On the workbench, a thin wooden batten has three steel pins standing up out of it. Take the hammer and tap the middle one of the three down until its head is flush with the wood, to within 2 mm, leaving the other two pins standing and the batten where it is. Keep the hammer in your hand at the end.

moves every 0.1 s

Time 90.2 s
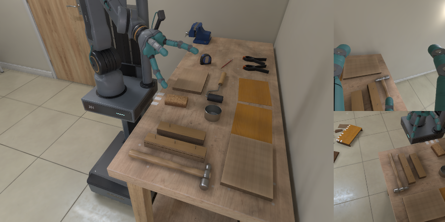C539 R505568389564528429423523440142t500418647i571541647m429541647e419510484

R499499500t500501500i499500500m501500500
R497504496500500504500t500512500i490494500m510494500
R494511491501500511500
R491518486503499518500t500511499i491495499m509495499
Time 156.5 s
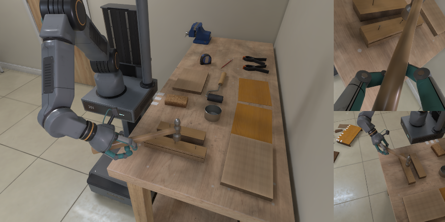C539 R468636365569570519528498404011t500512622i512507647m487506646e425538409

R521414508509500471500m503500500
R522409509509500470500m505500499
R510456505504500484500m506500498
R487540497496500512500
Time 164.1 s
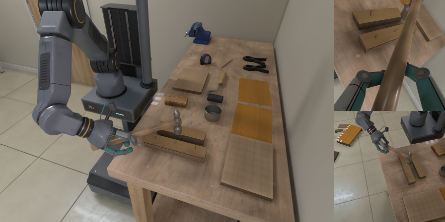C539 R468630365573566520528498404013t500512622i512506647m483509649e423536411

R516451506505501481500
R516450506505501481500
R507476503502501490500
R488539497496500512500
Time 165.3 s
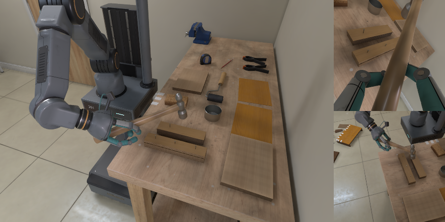C539 R472621366580557520527497404013t500512622i512506647m484508649e423534414

R475586493491500529500
R497505500499500501500
R519420507508500473500
R522407508510500469500t500501499m501498500
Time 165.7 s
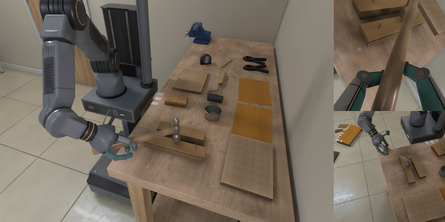C539 R468637365569571517528497404013t500511622i512506647m484508649e424537411

R514443505506500480500t500503496m501499500
R492525498498500507500
R473595492490500531500
R475586493491500528500
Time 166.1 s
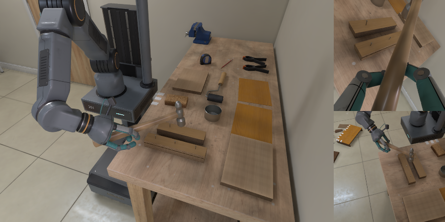C539 R470630366574565519527497404012t500512622i512506647m485508649e423536412

R497504500499500501500
R519421507508500473500
R522407509510500469500t500501499m501498500
R513443506506500480500t500503496m501499500
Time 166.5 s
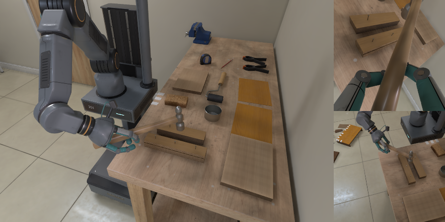C539 R472624366578559520527497404012t500511622i512506647m485507649e423535413

R491525498498500507500
R473595492490500531500
R475586493491500529500
R497504500499500501500
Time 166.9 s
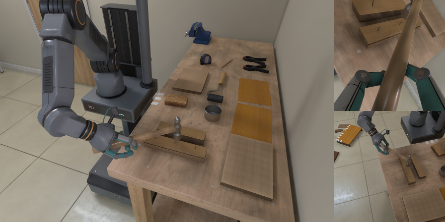C539 R467640365567573517528497404011t500511622i512506647m486507649e425538410

R519420507508500473500
R523407509510500469500t500501499m501498500
R514443506506500480500t500503496m501499500
R492525498498500507500
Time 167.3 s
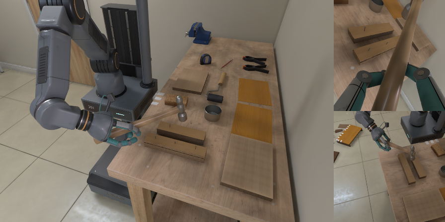C539 R473619367580555521527497404011t500512622i512506647m486506649e423534414

R473596491490500531500
R475587492491500528500m499500500
R497505500499500501500
R519420508508500473500
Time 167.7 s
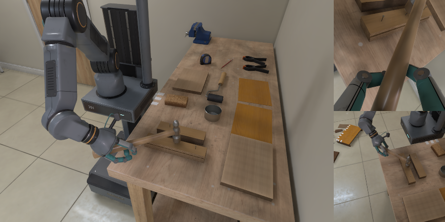C539 R467641364566573517528497404012t500513620i512506647m486506649e425538409

R522407509509500469500m501498500
R513443506506500480500m501499499
R491525498498500507500
R473596492490500531500
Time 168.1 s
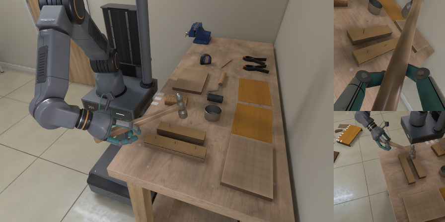C539 R472621366580557521527497404010t500512622i512506647m487506648e423534414

R475587492491500529500m499500501
R496505499500500501500
R512438505506500479500
R509446505505500482500m501498500
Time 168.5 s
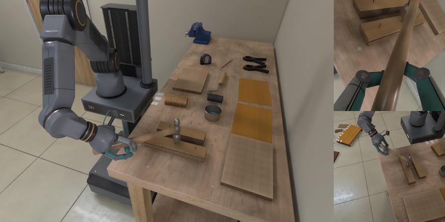C539 R468638365568571518528497404011t500511622i512506647m486506649e424537411

R500483501501500494500m501499499
R494509499
R495510499
hold
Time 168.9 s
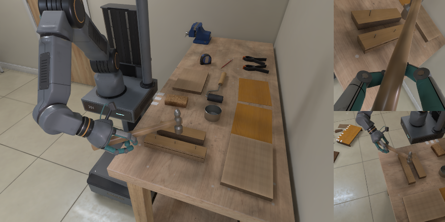C539 R469630365574565519527497404010t500512622i512506647m487505648e423536412

hold
hold
R507472504505500490500
R514450506508500482500
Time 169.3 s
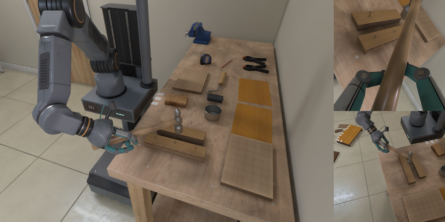C539 R470628366575563520527498404010t500511623i512506647m487505648e423536412

R514449506508500482500
R505475503505500490500
R488539497497499511500
R471600491490499533500
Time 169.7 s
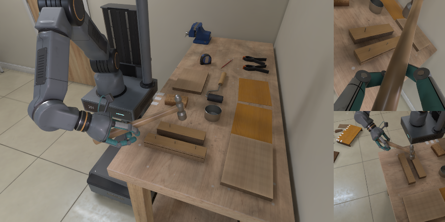C539 R471624366578559522527499404010t500512622i512506647m487505648e422535413

R475587493491500529500
R498503500500500500500
R520420508508501473500
R522409509509500469500m500499500
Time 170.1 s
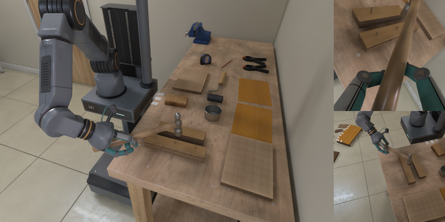C539 R470628366575562521527500404010t500512622i512506647m487505648e423537410

R512449505505500482500
R489532497497500509500
R471601491490500533500
R477579494492500526500
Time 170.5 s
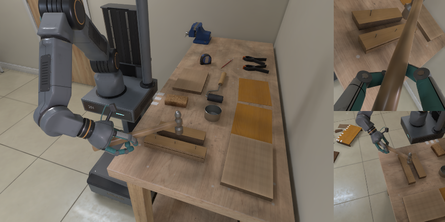C539 R467637365569570519528499404010t500512622i512506647m487505648e423537411

R501491502501500497500
R521414508508500471500
R522409508509500469500m500499500
R509457504504500484500
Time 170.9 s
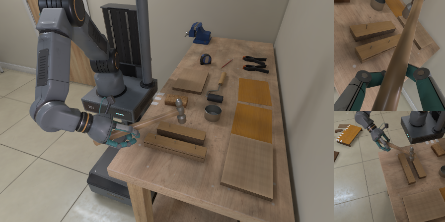C539 R471623366578558522527499404010t500512622i512506647m487505648e423535413

R487540496496500512500
R470604491489500534500
R479572494493500524500
R504482502502500493500
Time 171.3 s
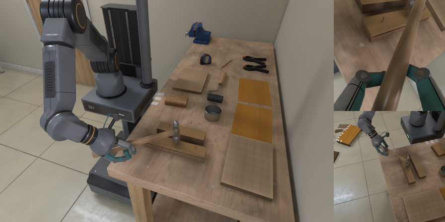C539 R466642364565573518528499404011t500513621i512506647m487504648e424539409

R522411508509500470500
R521411509509500470500m500499500
R507464504504500487500
R485547496495500514500
